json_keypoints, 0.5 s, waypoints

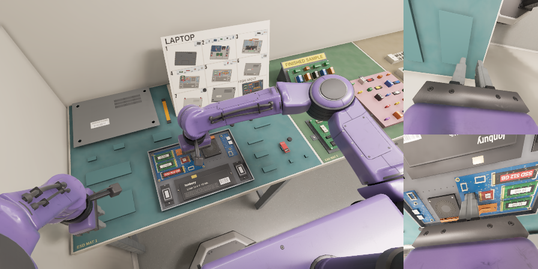R 459 68 27, 0 0 -100, -1 100 0, 0. L 329 390 73, 0 0 -100, -100 0 0, 25. Base. Camera 123 174 712, 50 -19 -84, -33 -95 2
{"right": {"points": [458.7, 68.0, 147.0, 459.4, 57.7, 27.1, 459.2, 77.7, 27.0]}, "left": {"points": [328.7, 390.0, 192.6, 306.6, 390.6, 72.5, 351.4, 390.4, 72.6]}, "base": [0.0, 0.0, 0.000]}

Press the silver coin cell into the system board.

{"right": {"points": [458.6, 67.3, 162.2, 459.2, 57.3, 42.2, 459.1, 77.3, 42.2]}, "left": {"points": [342.9, 380.2, 193.1, 320.9, 383.2, 73.0, 365.4, 378.2, 73.1]}}
